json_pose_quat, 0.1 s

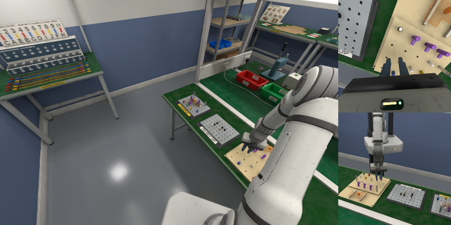R 523 -128 818, 0 0 -100, -19 -98 0, 21. Base. Camera 0 175 1551, 66 22 -72, 31 -95 0
{"arm": {"position": [0.523, -0.128, 0.818], "rotation": [0.001, -0.996, 0.094, 0.002], "gripper": 0.021}, "base": [0.000, 0.000, 0.000]}

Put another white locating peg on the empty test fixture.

{"arm": {"position": [0.480, -0.157, 0.817], "rotation": [0.000, -0.996, 0.094, 0.004]}}
